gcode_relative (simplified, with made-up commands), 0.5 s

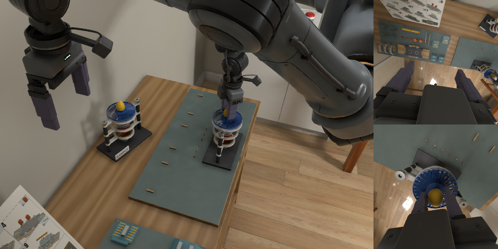R 328 -193 216, 0 0 -100, 62 -79 0, 40. L 541 374 625, 0 0 -100, 0 -100 0, 94. Base. Camera 180 779 1042, 22 -70 -68, -95 -32 3

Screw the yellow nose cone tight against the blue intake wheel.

T1 G91 G1 X0.1 Y1.0 Z0.2 A0.0 B0.0 C57.8 S39.9
